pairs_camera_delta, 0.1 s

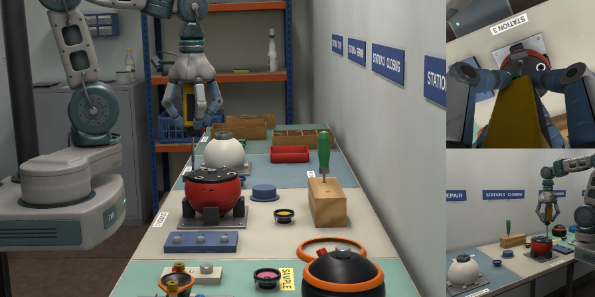R -71 -66 1445, 1 98 21, 94 -8 34, 38, tips 0 -29 156, 28 0 157, 0 28 156, -29 0 156. Base. Camera 467, -4 -98 -20

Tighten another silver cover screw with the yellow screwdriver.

position x=+5 y=+7 z=+1 rotation rx=-0.5 ry=+0.7 rz=-1.9 grip=-15 thumb thumb_x=+0 thumb_y=+30 thumb_z=-16 index index_x=-42 index_y=-1 index_z=-29 middle middle_x=+1 middle_y=-41 middle_z=-27 ring ring_x=+43 ring_y=-1 ring_z=-28 | base forward=+0 left=+0 turn_left=+0.0
